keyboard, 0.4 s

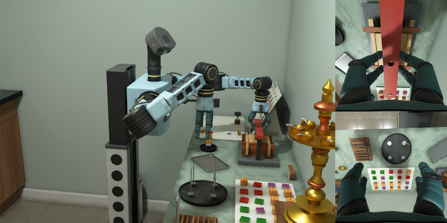R 138 481 1359, 0 100 0, 19 0 98, 112, tips 19 -66 131, 19 66 131, -19 66 131, -19 -66 131. L 453 622 1797, -2 100 -1, 99 1 -17, 27, tips 18 21 130, 19 -22 131, -19 -22 130, -19 21 130. Base. Camera 776, 0 29 96, 100 0 0

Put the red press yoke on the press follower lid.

L> f9 s1 x15
